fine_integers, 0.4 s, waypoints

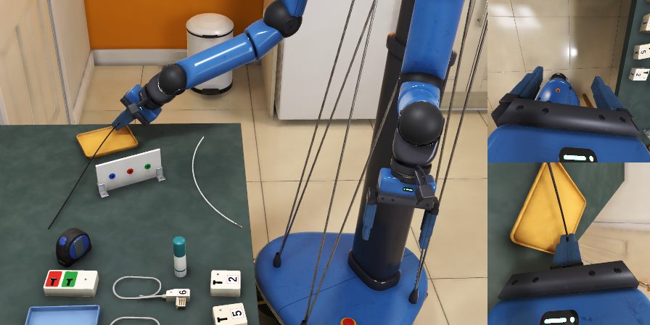R 572 -351 37, 56 -45 -70, 49 -51 71, 3. L 303 442 185, 18 16 -97, 80 -60 4, 94. Base. Camera 971 1050 993, -39 -69 -60, -88 47 3
57230,-35116,3666,22051,9356,4725,281,30299,44165,18466,-27290,-13668,-3565,9400,0,0,0

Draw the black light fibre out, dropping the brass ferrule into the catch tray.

57214,-35094,2542,22030,9411,4378,1781,30310,44171,18455,-27289,-13667,-3564,9400,3,3,-1
